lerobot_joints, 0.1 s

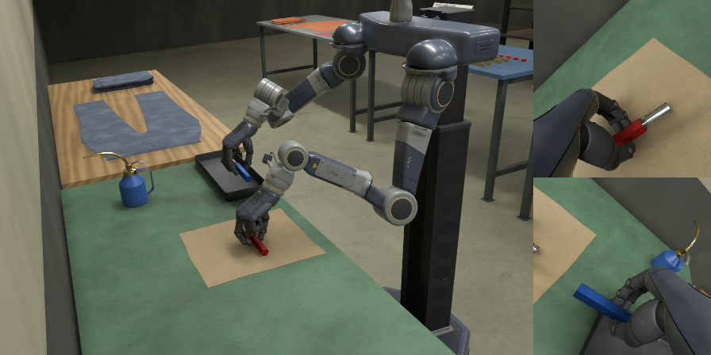R joints 28 57 -69 104 29 -94 51, 511 -74 102, 0 0 -100, 100 7 0, 18, tips 15 29 124, 24 62 126, 6 62 125, -10 43 56, -22 42 51. L joints 19 27 -29 95 3 -83 17, 552 180 16, 0 0 -100, -100 -7 0, 18, tips 15 -29 124, 24 -62 125, 7 -63 125, -10 -43 56, -22 -42 51. Torso joints 582. Base. Camera 832 1256 676, -26 -87 -41, -95 32 -6
{"right_j1.pos": 27.9, "right_j2.pos": 56.9, "right_j3.pos": -68.6, "right_j4.pos": 104.3, "right_j5.pos": 28.5, "right_j6.pos": -93.6, "right_j7.pos": 50.8, "right_grip.pos": 19, "right_thumb_x.pos": 15.4, "right_thumb_y.pos": 28.7, "right_thumb_z.pos": 124.5, "right_index_x.pos": 24.3, "right_index_y.pos": 61.5, "right_index_z.pos": 125.9, "right_middle_x.pos": 6.3, "right_middle_y.pos": 61.5, "right_middle_z.pos": 125.5, "right_ring_x.pos": -9.9, "right_ring_y.pos": 43.0, "right_ring_z.pos": 55.6, "right_little_x.pos": -21.7, "right_little_y.pos": 41.8, "right_little_z.pos": 50.8, "left_j1.pos": 18.6, "left_j2.pos": 26.7, "left_j3.pos": -29.1, "left_j4.pos": 95.3, "left_j5.pos": 3.1, "left_j6.pos": -82.8, "left_j7.pos": 16.8, "left_grip.pos": 19, "left_thumb_x.pos": 15.4, "left_thumb_y.pos": -29.4, "left_thumb_z.pos": 124.1, "left_index_x.pos": 23.8, "left_index_y.pos": -62.4, "left_index_z.pos": 125.3, "left_middle_x.pos": 6.9, "left_middle_y.pos": -62.7, "left_middle_z.pos": 125.1, "left_ring_x.pos": -10.1, "left_ring_y.pos": -42.8, "left_ring_z.pos": 55.7, "left_little_x.pos": -22.1, "left_little_y.pos": -42.1, "left_little_z.pos": 50.8, "t1.pos": 581.7, "forward.pos": 0.0, "left.pos": 0.0, "turn_left.pos": 0.0}

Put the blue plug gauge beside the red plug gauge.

{"right_j1.pos": 27.9, "right_j2.pos": 57.0, "right_j3.pos": -68.6, "right_j4.pos": 104.4, "right_j5.pos": 28.5, "right_j6.pos": -93.7, "right_j7.pos": 50.8, "right_grip.pos": 3, "right_thumb_x.pos": 16.3, "right_thumb_y.pos": 39.9, "right_thumb_z.pos": 121.7, "right_index_x.pos": 23.4, "right_index_y.pos": 56.3, "right_index_z.pos": 124.4, "right_middle_x.pos": 6.0, "right_middle_y.pos": 56.4, "right_middle_z.pos": 123.6, "right_ring_x.pos": -10.1, "right_ring_y.pos": 43.3, "right_ring_z.pos": 55.4, "right_little_x.pos": -21.3, "right_little_y.pos": 41.7, "right_little_z.pos": 50.8, "left_j1.pos": 18.7, "left_j2.pos": 26.8, "left_j3.pos": -29.0, "left_j4.pos": 95.2, "left_j5.pos": 3.3, "left_j6.pos": -82.8, "left_j7.pos": 16.6, "left_grip.pos": 3, "left_thumb_x.pos": 16.2, "left_thumb_y.pos": -39.0, "left_thumb_z.pos": 121.6, "left_index_x.pos": 23.2, "left_index_y.pos": -58.2, "left_index_z.pos": 124.2, "left_middle_x.pos": 6.5, "left_middle_y.pos": -58.1, "left_middle_z.pos": 123.5, "left_ring_x.pos": -10.2, "left_ring_y.pos": -43.1, "left_ring_z.pos": 55.6, "left_little_x.pos": -21.8, "left_little_y.pos": -42.1, "left_little_z.pos": 50.7, "t1.pos": 581.8, "forward.pos": 0.0, "left.pos": 0.0, "turn_left.pos": 0.0}
